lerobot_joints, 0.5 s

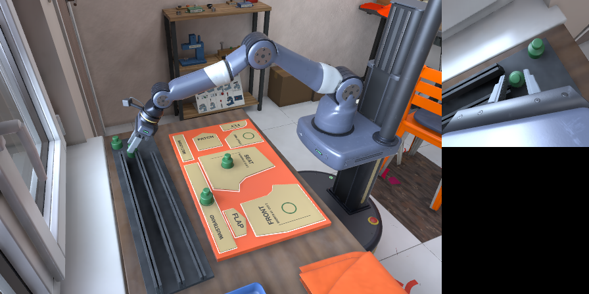R joints 9 69 37 0 39 1, 824 -125 789, 57 -10 -82, -17 -99 0, 38. Torso joints 383. Base. Camera 846 807 1450, -29 -74 -61, -93 36 0
{"j1.pos": 9.3, "j2.pos": 69.5, "j3.pos": 36.6, "j4.pos": -0.4, "j5.pos": 38.7, "j6.pos": 0.6, "grip.pos": 34, "t1.pos": 383.1, "forward.pos": 0.0, "left.pos": 0.0, "turn_left.pos": 0.0}

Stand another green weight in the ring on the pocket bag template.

{"j1.pos": 9.3, "j2.pos": 69.4, "j3.pos": 36.6, "j4.pos": -0.5, "j5.pos": 38.7, "j6.pos": 0.6, "grip.pos": 0, "t1.pos": 383.1, "forward.pos": 0.0, "left.pos": -0.1, "turn_left.pos": 0.0}
